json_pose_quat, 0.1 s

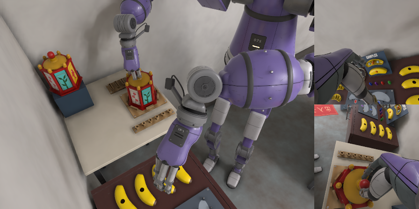R 262 -415 984, -28 -20 -94, 75 56 -35, 22, tips 15 27 124, 24 64 125, 6 64 124, -10 43 56. L 604 -7 1115, 0 0 -100, -100 0 0, 96, tips 15 12 123, 21 -106 124, 4 -106 125, -13 -107 122. Base. Camera 812 148 1632, -50 -43 -75, -58 81 -8
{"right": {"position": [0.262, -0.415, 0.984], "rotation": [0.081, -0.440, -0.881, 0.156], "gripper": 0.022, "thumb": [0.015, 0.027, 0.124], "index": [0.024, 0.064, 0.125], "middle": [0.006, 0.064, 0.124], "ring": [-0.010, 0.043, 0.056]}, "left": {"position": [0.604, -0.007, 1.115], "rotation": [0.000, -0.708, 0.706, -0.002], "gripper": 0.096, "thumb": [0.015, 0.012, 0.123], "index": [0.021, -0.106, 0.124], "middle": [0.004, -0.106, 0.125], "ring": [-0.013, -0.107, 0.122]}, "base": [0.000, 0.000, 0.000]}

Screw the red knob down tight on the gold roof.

{"right": {"position": [0.264, -0.416, 0.983], "rotation": [0.113, -0.650, -0.740, 0.131], "gripper": 0.007, "thumb": [0.017, 0.037, 0.122], "index": [0.023, 0.059, 0.124], "middle": [0.006, 0.063, 0.124], "ring": [-0.010, 0.042, 0.056]}, "left": {"position": [0.605, -0.007, 1.115]}}
